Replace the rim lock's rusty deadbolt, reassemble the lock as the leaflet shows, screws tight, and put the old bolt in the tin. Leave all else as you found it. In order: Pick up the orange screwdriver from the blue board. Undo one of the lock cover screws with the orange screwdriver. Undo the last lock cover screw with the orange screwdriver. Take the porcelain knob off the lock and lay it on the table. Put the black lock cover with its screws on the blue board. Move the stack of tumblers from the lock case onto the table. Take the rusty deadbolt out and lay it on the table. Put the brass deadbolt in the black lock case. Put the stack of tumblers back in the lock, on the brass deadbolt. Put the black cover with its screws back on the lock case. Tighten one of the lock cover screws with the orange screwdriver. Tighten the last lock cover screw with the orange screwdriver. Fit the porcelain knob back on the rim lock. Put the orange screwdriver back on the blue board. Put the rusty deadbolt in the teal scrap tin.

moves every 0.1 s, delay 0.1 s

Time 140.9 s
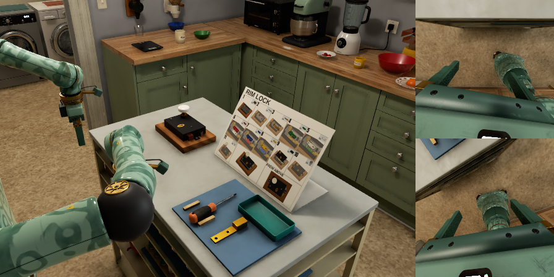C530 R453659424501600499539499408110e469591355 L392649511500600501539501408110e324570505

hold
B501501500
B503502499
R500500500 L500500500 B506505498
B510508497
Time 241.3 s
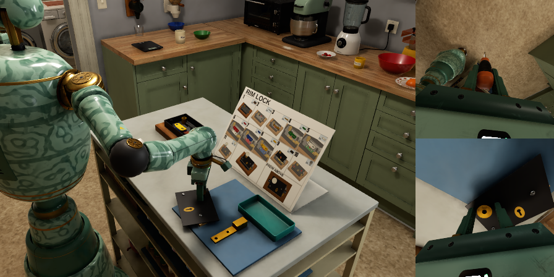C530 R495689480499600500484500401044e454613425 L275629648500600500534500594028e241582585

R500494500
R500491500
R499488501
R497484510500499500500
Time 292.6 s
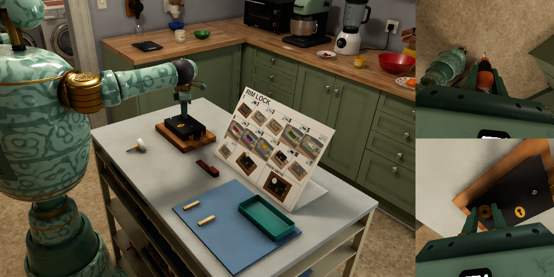C530 R475679601501600499522499403029e478600533 L275629648500600500534500594028e241582585

hold
hold
R500500499500500500515
hold
hold
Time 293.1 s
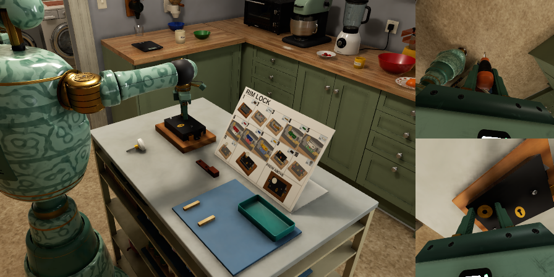C530 R475679601501600499522499403044e478600533 L275629648500600500534500594028e241582585

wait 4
R500500499
hold
hold
R500497499
R500493499
R500490500
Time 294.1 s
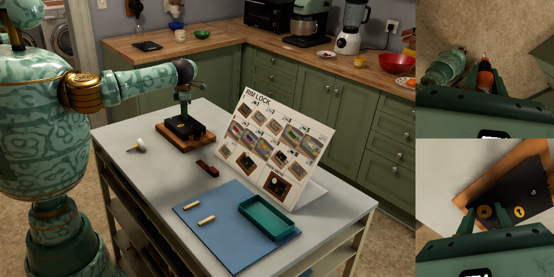C530 R475678600501600499522499403044e478599532 L275629648500600500534500594028e241582585

R498488500
R490483498499499502500
R479480495497496506526
R462487492494493512500
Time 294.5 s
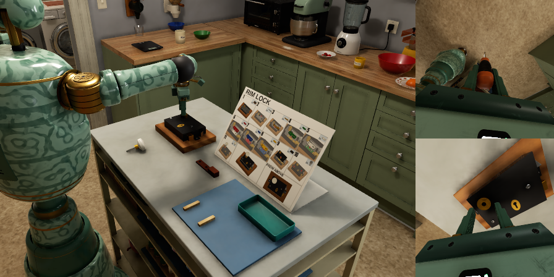C530 R471671600497600498525498403053e478596532 L275629648500600500534500594028e241582585

R447498490491491517500
R441506489491489520500
R441509489491489522500
R446507489492489523500
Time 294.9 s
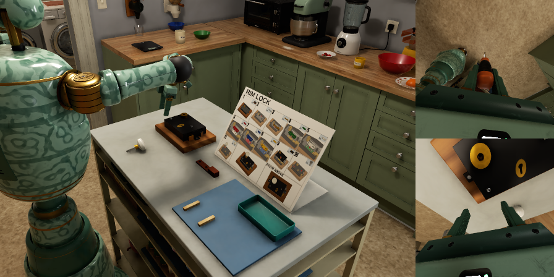C530 R446672595471594482540495409070e475600537 L275629648500600500534500594028e241582585

R453505490494490522500
R467502493496494516500
R480501496497496510500
R491500498499498506500
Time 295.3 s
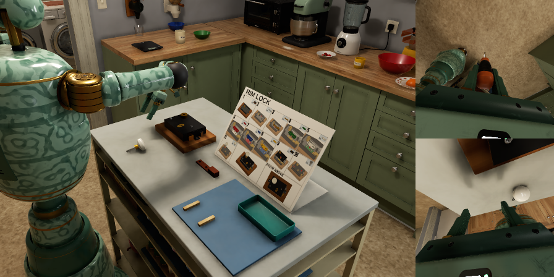C530 R431673592452583471551500414070e472606541 L275629648500600500534500594028e241582585

hold
R500499499500500500500
hold
B500500499
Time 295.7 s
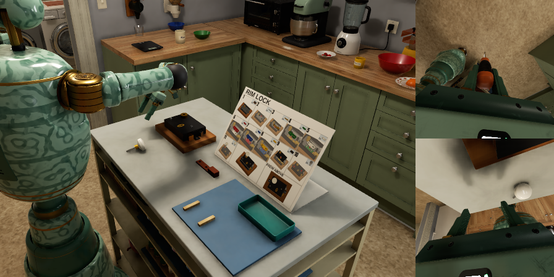C530 R431673592451582471551500414070e472606541 L275629648500600500534500594028e241582585

B499498492
B498494480
B497491466
B496487454
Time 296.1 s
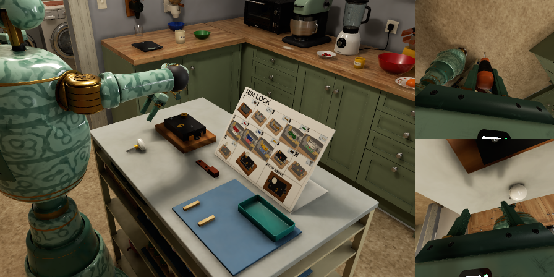C530 R437673586449582474546500411070e475606532 L285629651500600500539500592028e248582590

B494484443
B493483435
B493481430
B492480428
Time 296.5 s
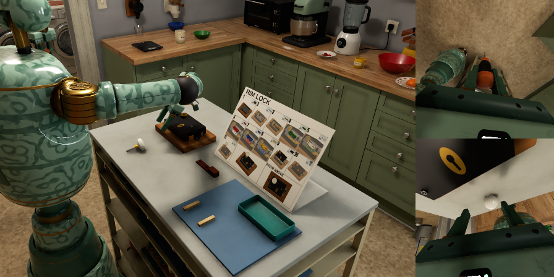C530 R457673562445582484528500404070e484606502 L320629655500600500556500583028e272582602

B492481429
B493482434
B494484441
B495487451
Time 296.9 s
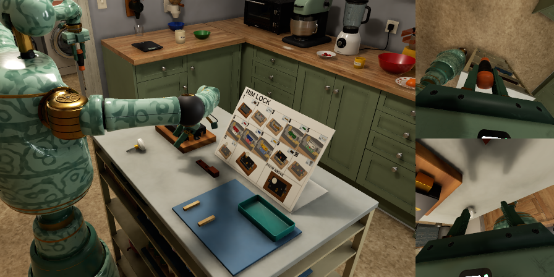C530 R473673533443582496508500400070e487607469 L357629652500600500571500570028e299582610

B497490463
B498493477
B499497489
B501498490
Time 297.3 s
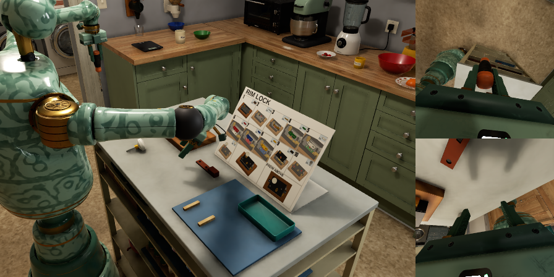C530 R477673521443582500500500400070e486607456 L372629648500600500577500564028e310582612

B502495480
B502491466
B503487452
B504484442
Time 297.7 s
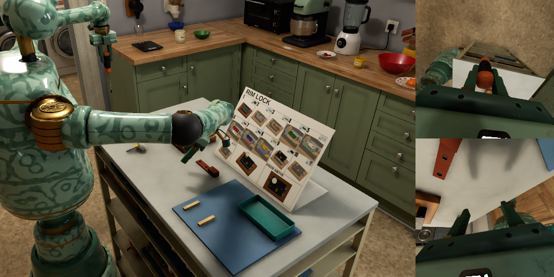C530 R483673508443582506490500400070e486606442 L391629645500600500583500556028e326582614

B505483434
B505482429
B505481429
B505481429
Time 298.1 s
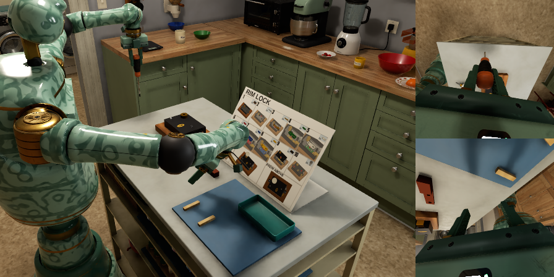C530 R491673477445582517470500405070e480606412 L430629630500600500593500537028e360582614

B504482434
B504484442
B503488453
B502491465
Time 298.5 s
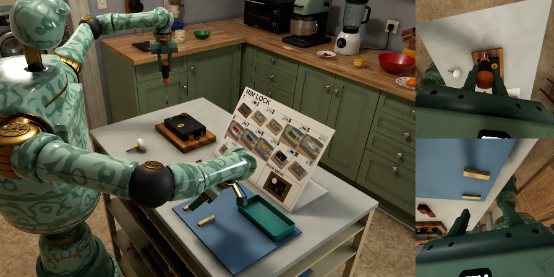C530 R493673449449582527453500412070e470607388 L460629611500600500598500520028e388582608

B502494478
hold
hold
hold
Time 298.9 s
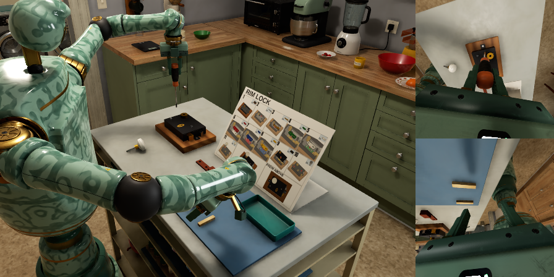C530 R493673443450582529450500413070e468607382 L466629606500600500599500517028e394582606

hold
R500500499
hold
hold
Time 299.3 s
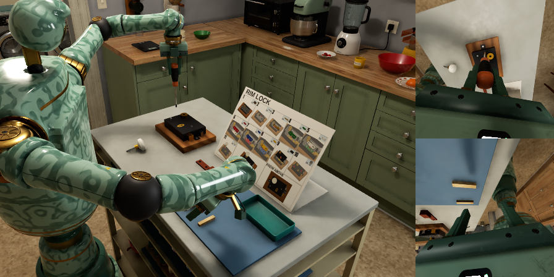C530 R493673444450582529450500413070e468607383 L466629606500600500599500517028e394582606

L496501495500501500500
L492504488500503500500
L487507481500504500500
L484508477500505500500
